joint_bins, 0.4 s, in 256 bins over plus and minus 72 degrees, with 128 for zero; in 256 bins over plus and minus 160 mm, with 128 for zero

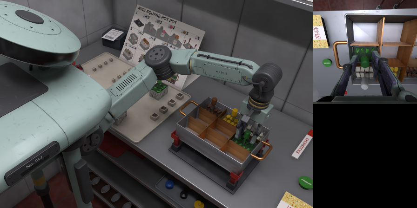R joints 5 113 82 78 -112 -102 -85, 603 -410 179, 0 0 -100, 2 100 0, 38. Torso joints 617. Base. Camera -165 -603 945, 59 45 -66, 64 -77 4

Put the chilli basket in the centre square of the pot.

129 131 125 123 126 123 130 81 128 128 128 128
